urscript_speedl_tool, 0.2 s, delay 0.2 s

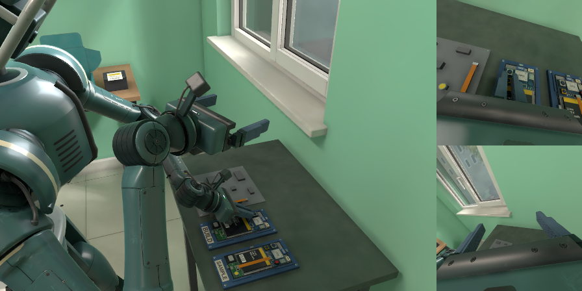R 22 287 574, 64 16 75, 74 12 -66, 110. L 67 730 799, 77 59 25, 31 0 -95, 10. Base. Camera 757, -1 53 85, 100 3 0

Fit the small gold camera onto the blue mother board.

speedl(in_tool([0.000, 0.000, 0.000, 0.00, 0.00, 0.00]), a=5) # right
rq_move(0) # right
speedl(in_tool([0.025, 0.008, -0.012, -0.02, 0.04, -0.02]), a=5) # left
rq_move(255) # left
set_base([0.000, 0.000, 0.00])
